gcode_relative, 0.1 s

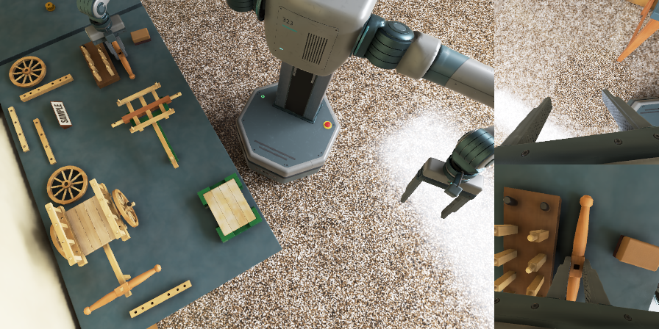R 297 -683 18, 0 0 -100, -83 56 0, 23. L 430 519 220, 28 11 -95, 1 -99 -11, 100. Base. Camera 812 152 1136, -28 -14 -95, -45 89 0

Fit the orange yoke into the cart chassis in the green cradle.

T1 G91 G1 X0.7 Y0.9 Z6.5 A0.0 B0.0 C0.0 S0.0
